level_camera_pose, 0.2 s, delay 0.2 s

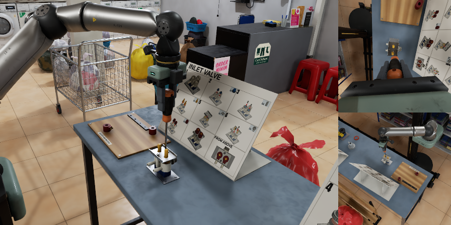R 2 350 797, 0 100 0, 70 0 72, 32. Base. Camera 582, 1 43 90, 100 -3 0
R501587449500600500570500572032 B500500500

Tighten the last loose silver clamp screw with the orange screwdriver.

R497587447500600500486500599026
